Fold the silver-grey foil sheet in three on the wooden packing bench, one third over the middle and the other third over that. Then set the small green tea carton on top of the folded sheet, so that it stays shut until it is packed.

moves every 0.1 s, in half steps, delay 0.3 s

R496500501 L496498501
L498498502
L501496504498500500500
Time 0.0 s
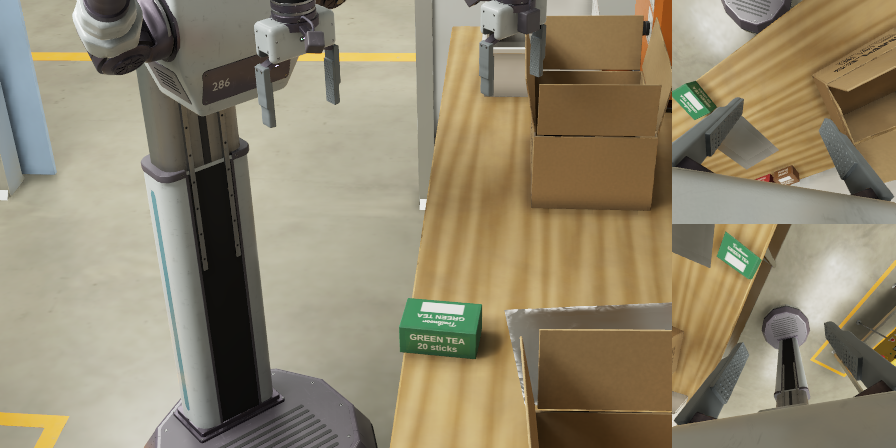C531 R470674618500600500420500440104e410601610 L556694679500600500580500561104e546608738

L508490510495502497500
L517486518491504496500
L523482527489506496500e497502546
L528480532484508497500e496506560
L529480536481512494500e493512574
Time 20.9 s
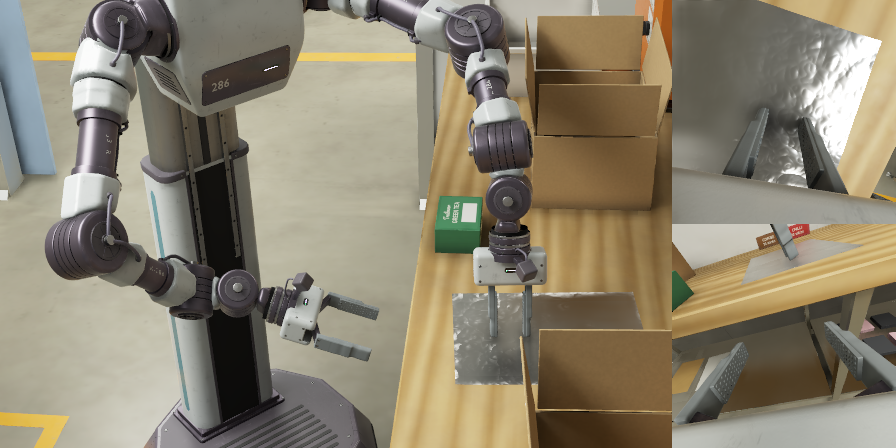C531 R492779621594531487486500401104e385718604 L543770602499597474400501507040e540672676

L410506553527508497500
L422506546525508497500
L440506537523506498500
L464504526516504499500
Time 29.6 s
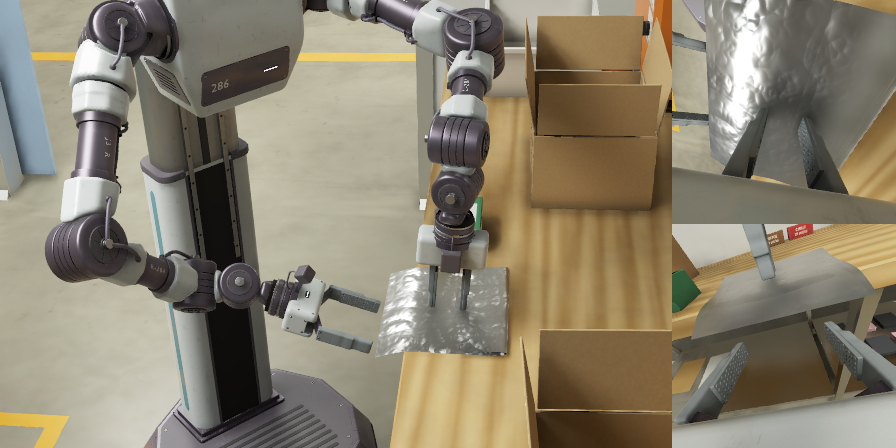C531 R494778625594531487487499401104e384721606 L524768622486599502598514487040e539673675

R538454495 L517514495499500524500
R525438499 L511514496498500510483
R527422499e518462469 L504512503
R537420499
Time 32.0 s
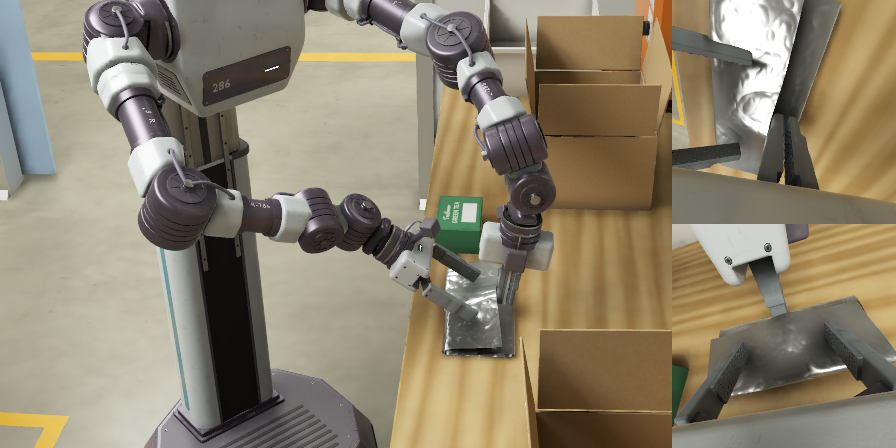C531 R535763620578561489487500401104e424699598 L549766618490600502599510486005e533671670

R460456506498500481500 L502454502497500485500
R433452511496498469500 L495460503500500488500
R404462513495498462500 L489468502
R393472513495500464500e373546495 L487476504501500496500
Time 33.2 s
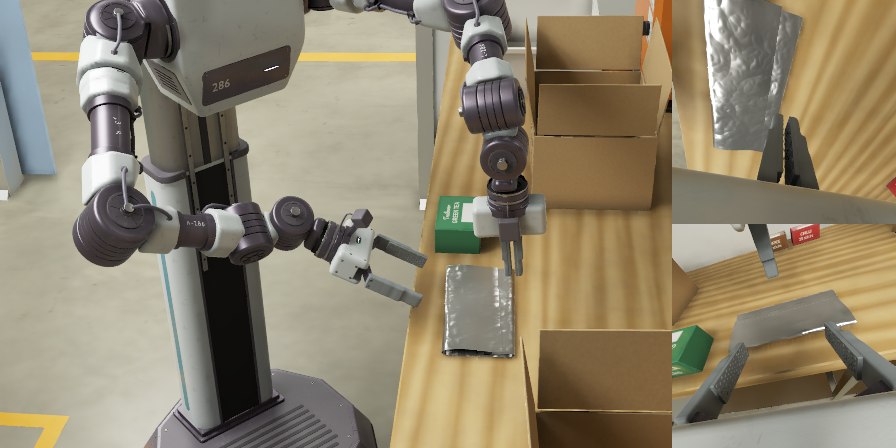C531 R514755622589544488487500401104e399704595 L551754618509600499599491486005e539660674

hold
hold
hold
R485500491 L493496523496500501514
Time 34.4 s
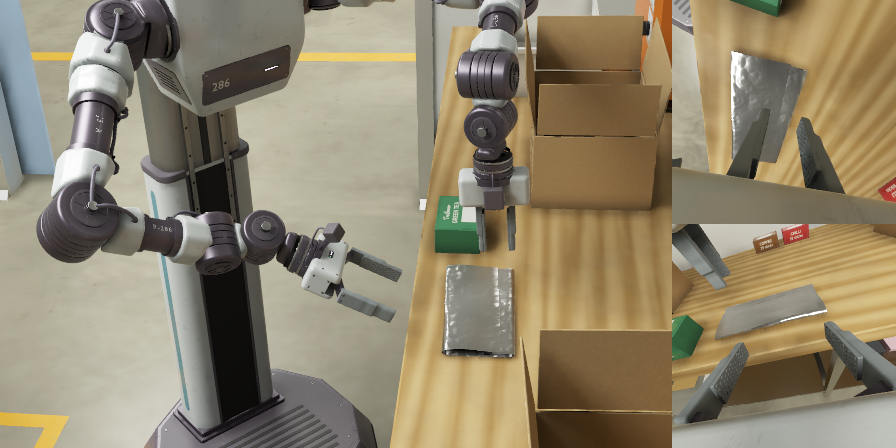C531 R499756612589544488487500401104e383700593 L544750640505600491599494487045e556655699

L471488606493500507527e522500602
L472490598493502507500
L472494590493500505523
L473500582493500505500
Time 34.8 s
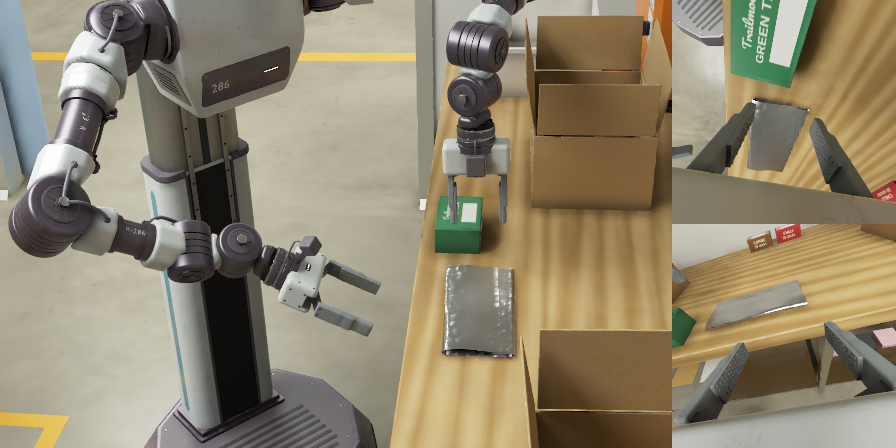C531 R493757607589544489487500401104e377698592 L539748660501599486599497487081e562655720

L476508577493500505500
L483518554
L493524527
L497518505
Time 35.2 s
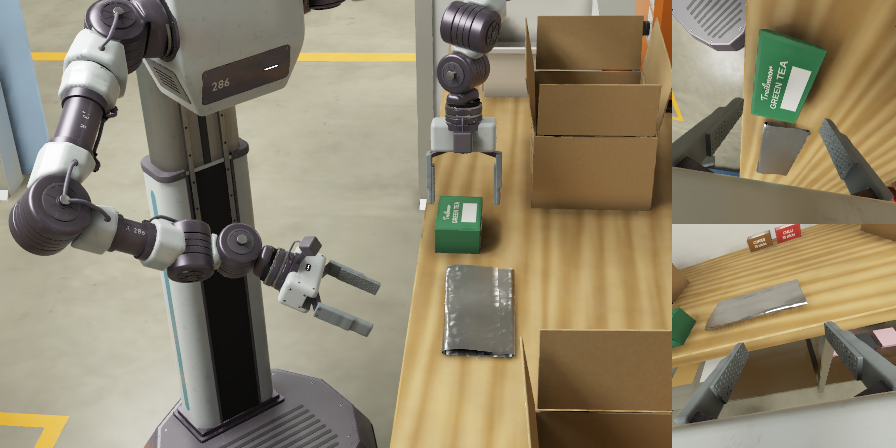C531 R493757608589544488487500401104e377698593 L534748676498598480599499487104e564657738

hold
hold
hold
hold
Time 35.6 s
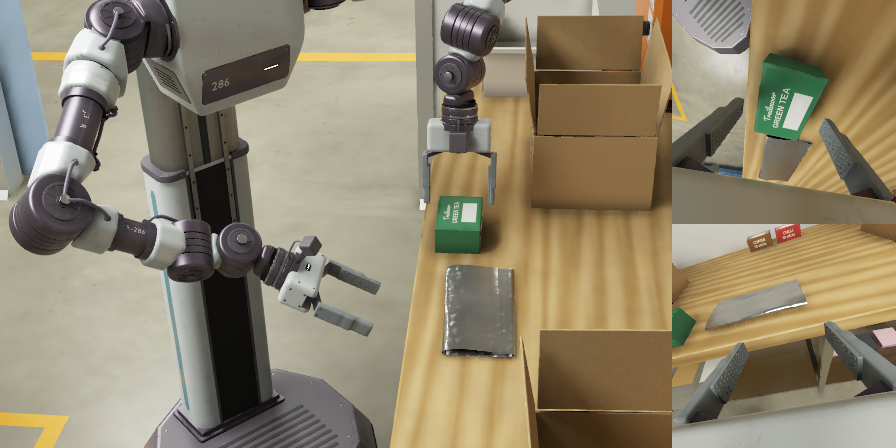C531 R493757608589544488487500401104e377698592 L533751679498598480599500486104e564660742

hold
hold
L500500498
hold
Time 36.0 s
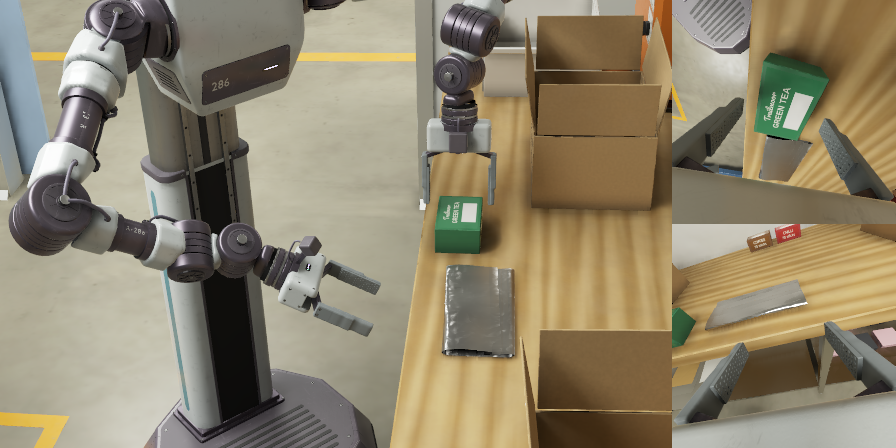C531 R493757608589544488487500401104e377698592 L533751679498598480599500486104e564660742

hold
hold
L496510497498502500500
L497520493498504500500
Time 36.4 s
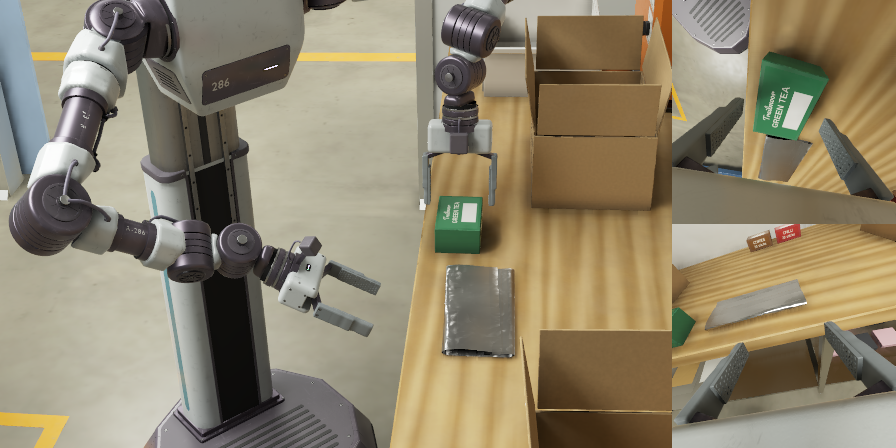C531 R493757608589544488487500401104e377698592 L534752679498598480599500486104e564660741

L497532493
R500500500 L499536496
L498542500
L498542502500500500500
L497536504
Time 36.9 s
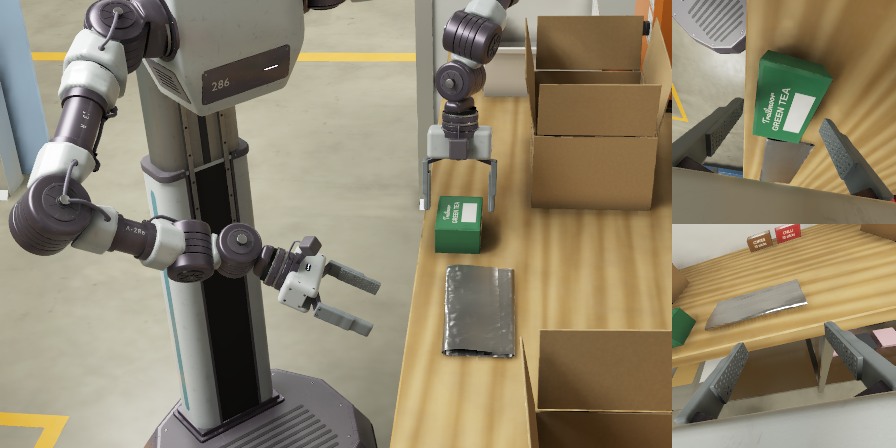C531 R493757608589544488487500401104e377698592 L533755678497598479599500485104e564662741

L498524502
R498498502 L498512502
L498504502
hold
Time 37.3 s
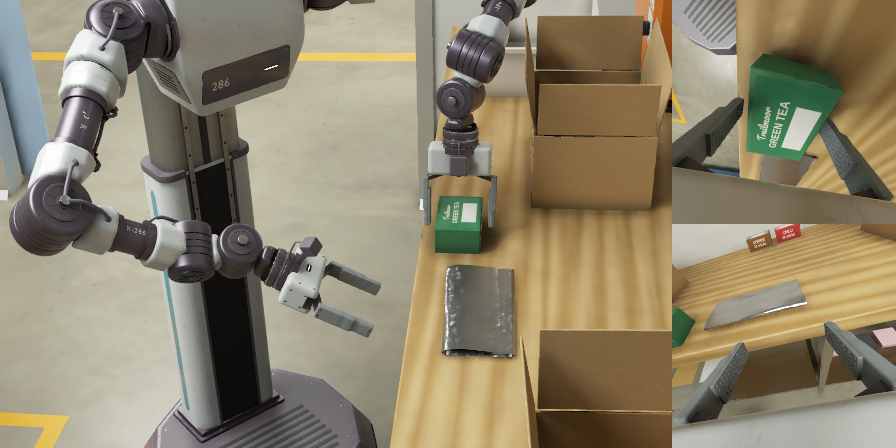C531 R494757607589544488487500401104e377698592 L533763678497598479599500485104e564668739

L498498502500500500475
hold
hold
hold
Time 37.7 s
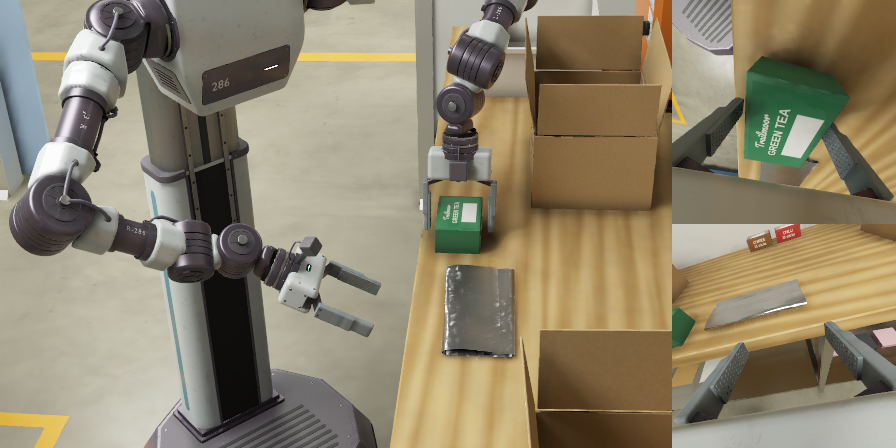C531 R494757608589544488487500401104e377698593 L533765678497598479599500485104e564668739

hold
hold
L500498500500500500497
hold
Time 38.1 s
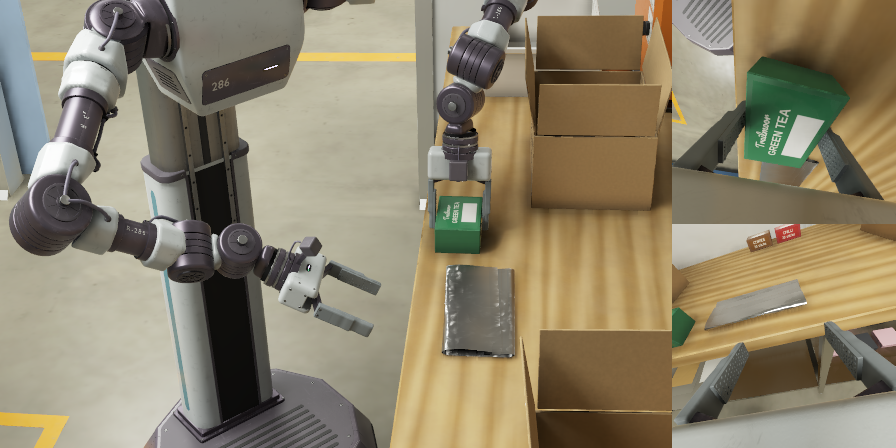C531 R494757608589544488487500401104e377698593 L533764678497598479599500485080e564668739

L498498500500500500496
L498498502500500500509
hold
hold
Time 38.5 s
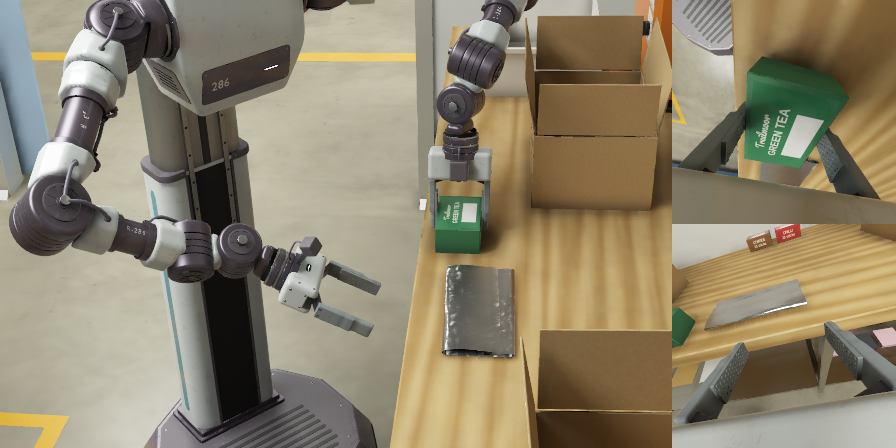C531 R494757608589544488487500401104e377698593 L533765678497598480599500485079e564668739

hold
hold
L498482502e501486496
L498462500e501474496
L499438496e502462498
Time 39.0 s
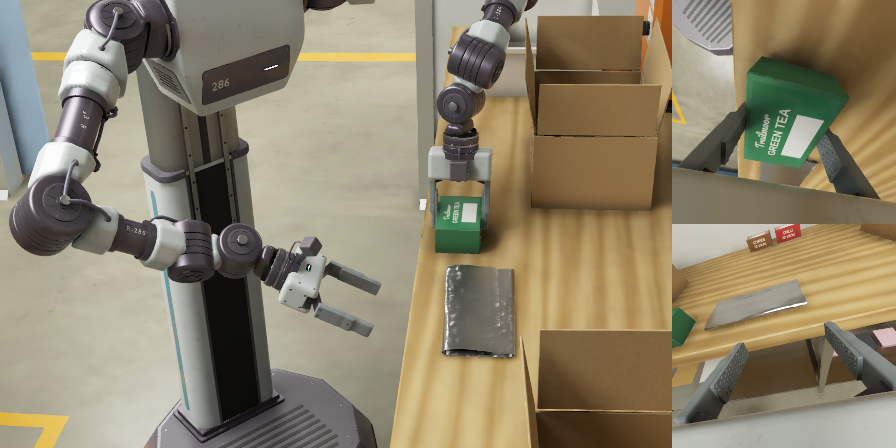C531 R494757608589544488487500401104e377698593 L533765678497598479599500485080e564668739

L498426487e500458492
L498432469e500460469
L501448445e499468445
L504470417500498500500e496476418
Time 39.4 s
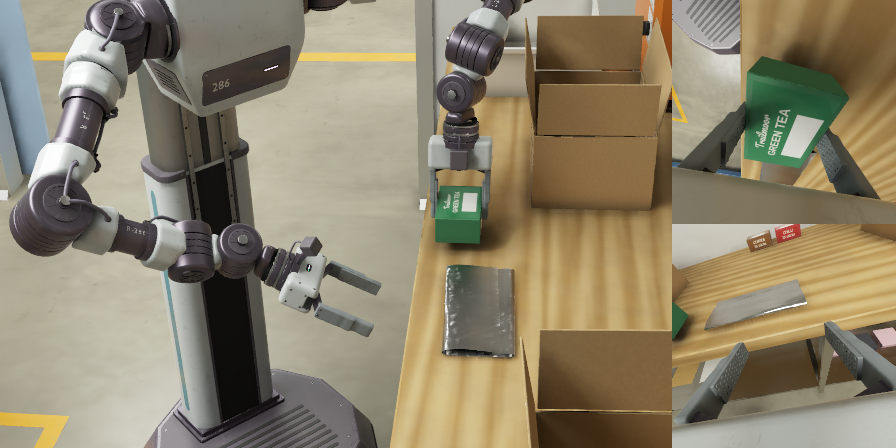C531 R494757608589544488487500401104e377698592 L533757678497598479599500485080e564664740

L504486397
L505496385
L503500380498498500500
L504498378
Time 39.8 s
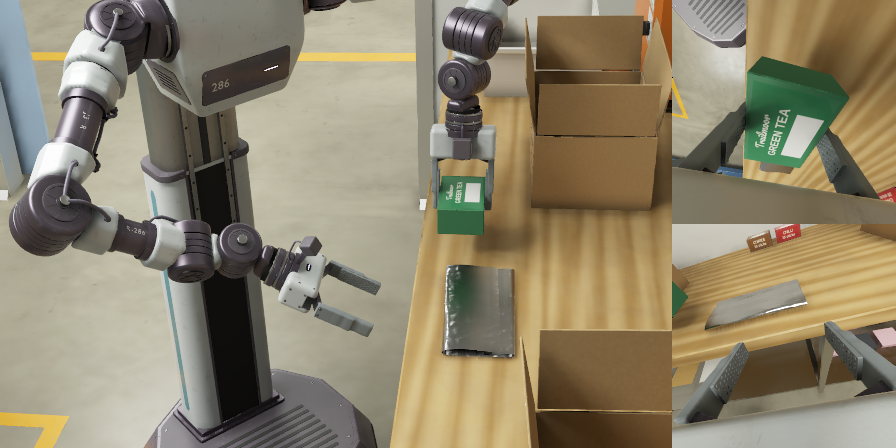C531 R494757608589544488487500401104e377698592 L534749666497598480599500485080e564658732

L503498380
L505502383500498498500
L506504389e459502400
L505514405e458508412
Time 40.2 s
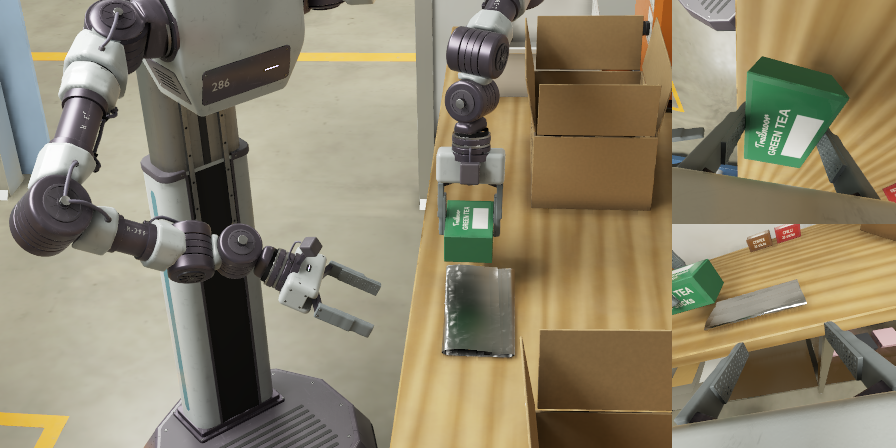C531 R494757607589544488487500401104e377698593 L535749641497598480599501486080e559657707

L504524427498498500500e464516434
L502542458
L502552480
L503554496
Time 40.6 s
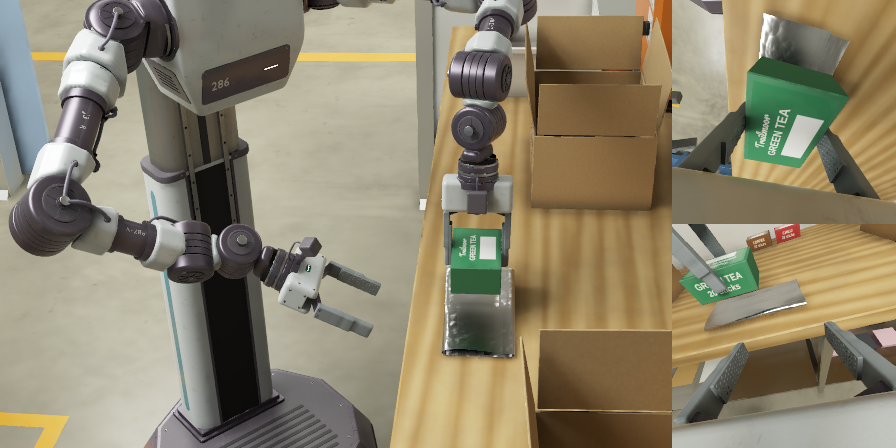C531 R493757607589544488487500401104e377698593 L536751622497598480599500487080e552659691

L502546502
L501532504
L499520504
hold
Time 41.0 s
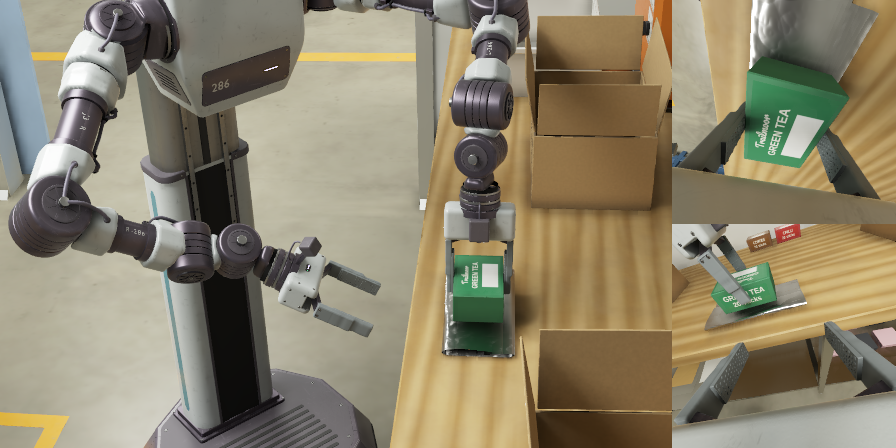C531 R493757607589544488487500401104e377698592 L536761619497598480599500488080e550665688

hold
hold
L500498502
hold
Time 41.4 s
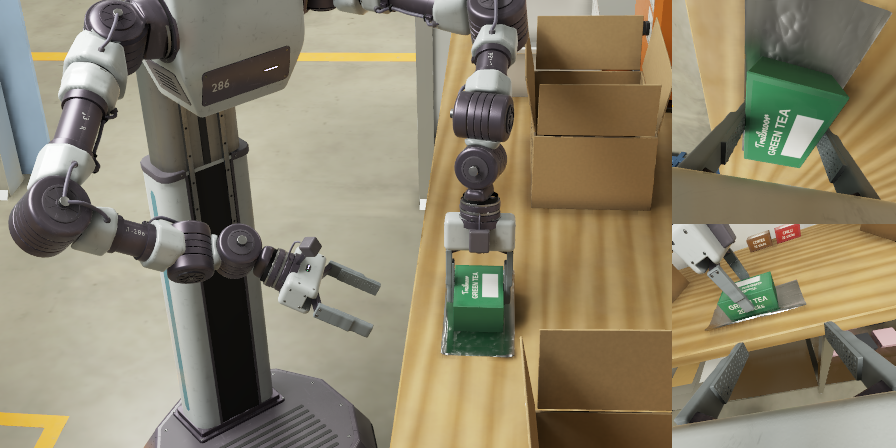C531 R493757607589544488487500401104e377698592 L536764619497598479599500488080e549667688

L500498502500500500520
hold
hold
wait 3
L500492502
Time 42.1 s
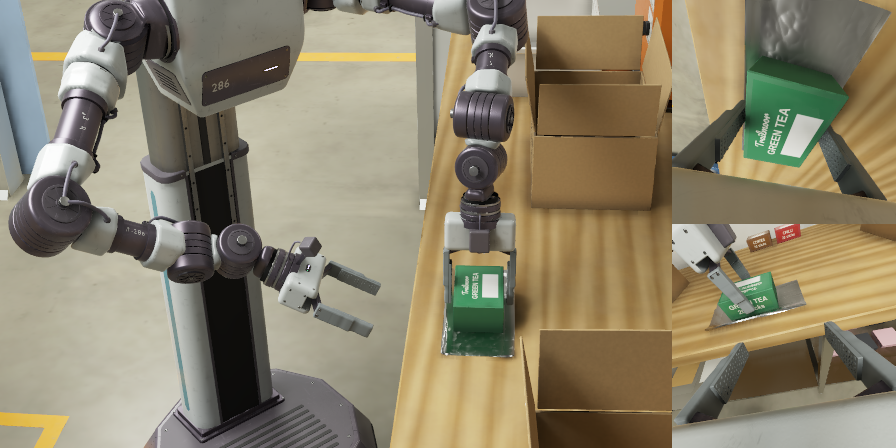C531 R493757607589544488487500401104e377698592 L536764619497598480599500488097e549667687

L499478504
L500456502
L497436504
L495426503
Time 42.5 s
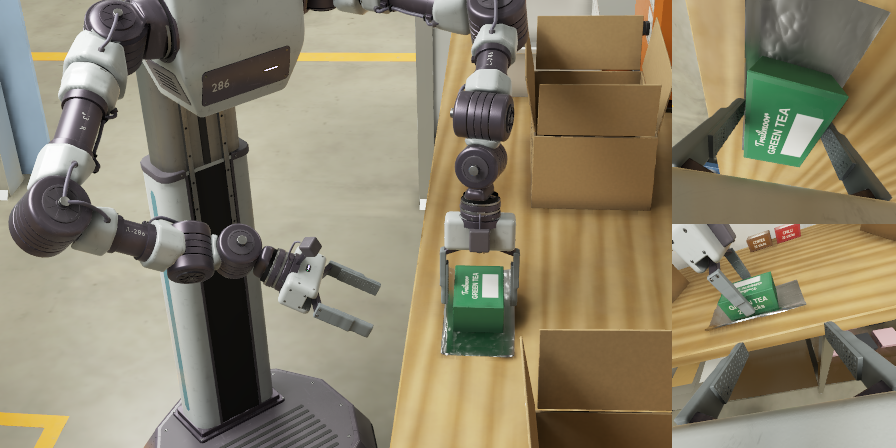C531 R493757607589544488487500401104e377698592 L536763619497598480599500488100e549667688

L489422504e498450500
L476422505e498450500
L460418506e495448497
L445416509e491450494
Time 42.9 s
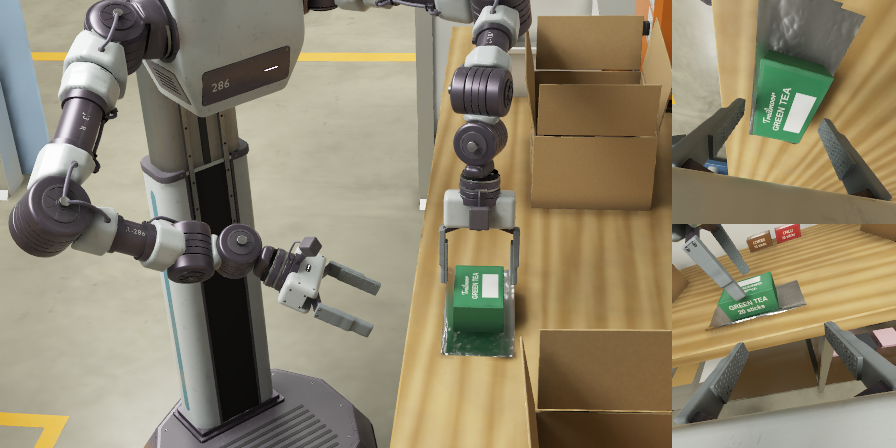C531 R493757607589544488487500401104e377698592 L536750619497598479599500488100e551659689

L435418511e486452489
L433424511e484454489
L443440509e484458489
L464462507e485464491
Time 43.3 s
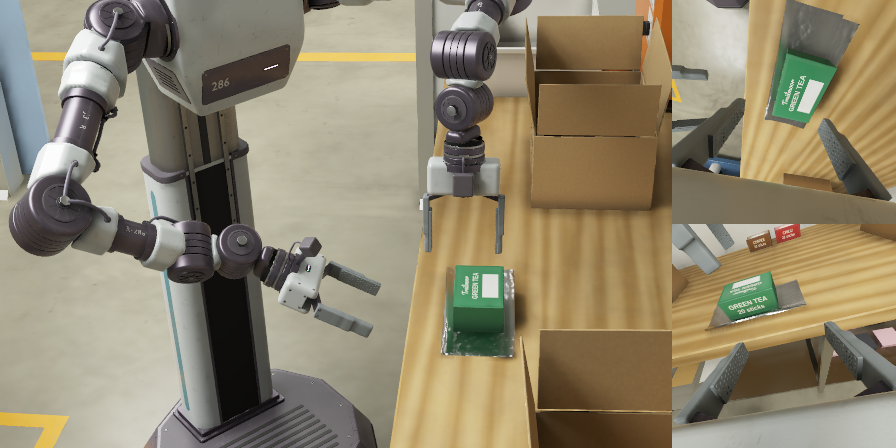C531 R493757607589544488487500401104e377698593 L528737620498598479599500488100e550651689

L483480505e491478494
Le495494495
hold
hold
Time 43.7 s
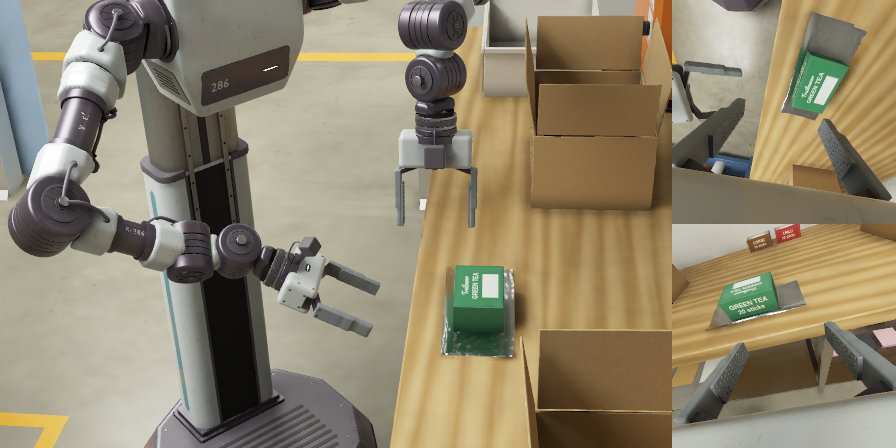C531 R493757607589544488487500401104e377698592 L519727621498598479599500488100e547642688

hold
hold
hold
L499498504
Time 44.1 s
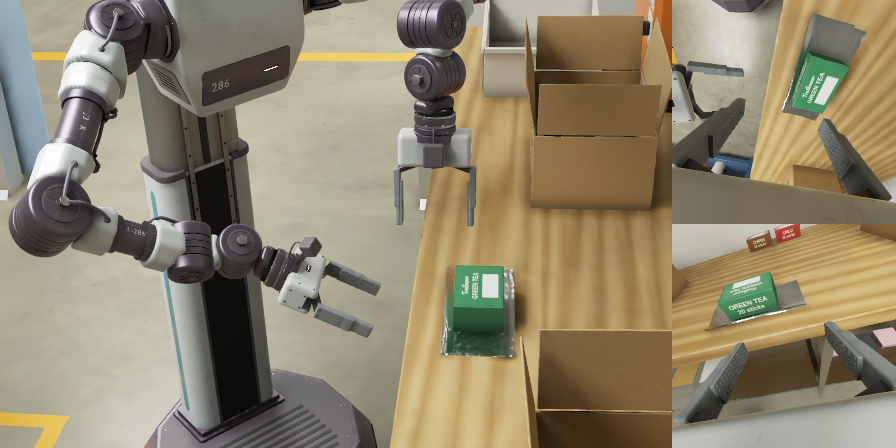C531 R493757607589544488487500401104e377698592 L519727621497598480599500488100e547642688

hold
hold
hold
L499500504
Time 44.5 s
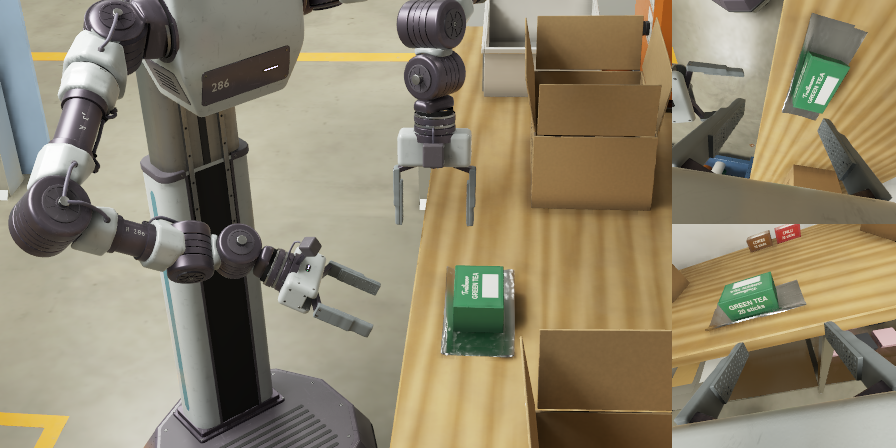C531 R493757607589544488487500401104e377698592 L519727621497598480599500488100e547642688

hold
hold
hold
hold
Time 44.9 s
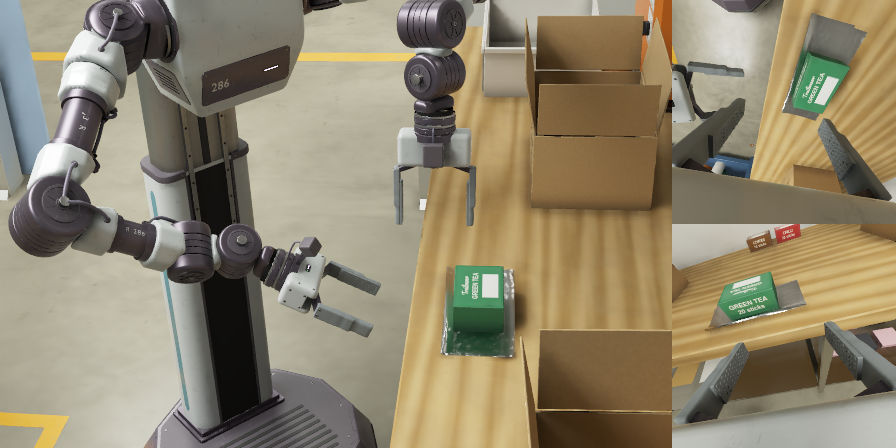C531 R493757607589544488487500401104e377698592 L519727621497598480599500488100e547642688

done
